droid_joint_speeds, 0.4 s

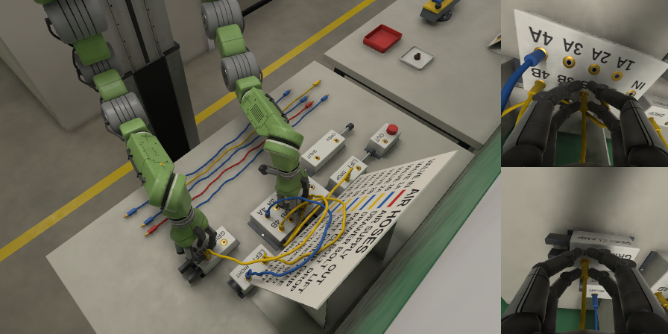R joints 13 -8 69 44 145 114 32, 572 -293 77, 22 1 -98, -15 99 -3, 4, tips 19 -10 146, 18 10 147, -18 12 147, -18 -11 147. L joints -24 40 13 51 133 115 90, 655 -14 78, 21 7 -98, -28 96 1, 5, tips 18 10 146, 18 -10 147, -18 -12 147, -18 11 147. Torso joints 754. Base. Camera 903 -415 939, -41 38 -83, 69 72 -1

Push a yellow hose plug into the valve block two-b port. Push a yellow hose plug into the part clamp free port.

[-0.01, 0.07, -0.13, -0.03, 0.05, -0.11, 0.06, 0.97, 0.000, 0.000, 0.000, 0.000, 0.000, 0.000, 0.000, 0.000, 0.000, 0.000, 0.000, 0.000, 0.00, 0.06, -0.11, -0.08, 0.11, -0.17, 0.11, 0.96, 0.000, 0.000, 0.000, 0.000, 0.000, 0.000, 0.000, 0.000, 0.000, 0.000, 0.000, 0.000, 0.000, 0.000, 0.000, 0.000]
